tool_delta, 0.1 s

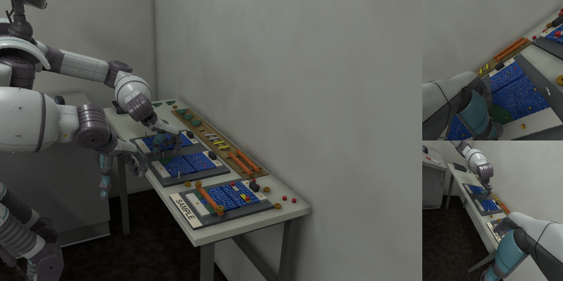R -242 629 1054, 0 100 0, 49 0 87, 119, tips 21 -14 152, 30 130 154, 6 130 155. L -163 778 1543, -8 99 11, -81 0 -59, 40, tips 22 -16 153, 22 -100 154, 8 -54 93. Base. Camera 824, 1 42 91, 100 -2 0

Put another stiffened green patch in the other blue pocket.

R500500500t500500500i500500500m500500500 L476480479500500500501t500500500i500500500m500500500 B500500500
